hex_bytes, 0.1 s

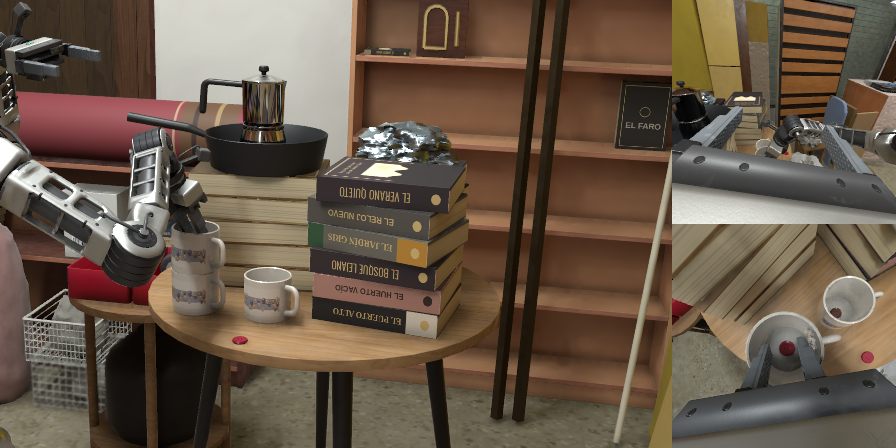R -263 487 1681, 31 87 38, 78 0 -62, 36. L -497 170 1719, 91 7 -41, -42 17 -89, 110. Camera 652, 1 27 96, 100 -3 0

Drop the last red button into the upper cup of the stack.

8008008008008008009A9800800800800800800000
